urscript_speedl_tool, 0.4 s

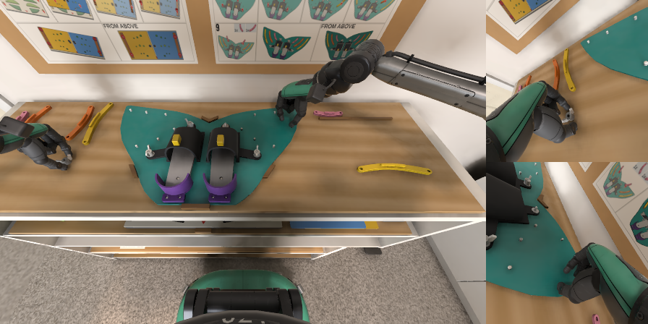R 127 353 391, 0 100 0, -70 0 72, 10, tips 16 30 124, 15 64 125, 7 44 74, -10 40 66, -22 39 59. L -440 357 256, 0 100 1, 24 1 -97, 15, tips 15 -26 124, 15 -68 126, 7 -44 74, -10 -40 66, -22 -39 59. Base. Head 0 43. Camera 384, 0 82 57, 100 0 0

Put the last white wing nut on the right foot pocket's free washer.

speedl(in_tool([0.000, 0.000, 0.000, 0.00, 0.00, 0.00]), a=5) # right
rq_move(230) # right
set_thumb([-0.003, 0.000, 0.000]) # right
set_index([0.000, 0.000, 0.000]) # right
set_middle([0.000, 0.000, 0.000]) # right
set_ring([0.000, 0.000, 0.000]) # right
set_little([0.000, 0.000, 0.000]) # right
speedl(in_tool([0.000, 0.000, 0.000, 0.00, 0.00, 0.00]), a=5) # left
rq_move(232) # left
set_thumb([0.000, -0.011, 0.000]) # left
set_index([0.003, 0.015, -0.003]) # left
set_middle([0.000, 0.000, 0.000]) # left
set_ring([0.000, 0.000, 0.000]) # left
set_little([0.000, 0.000, 0.000]) # left
set_base([0.000, 0.000, 0.000])
set_head([0.00, 0.00])
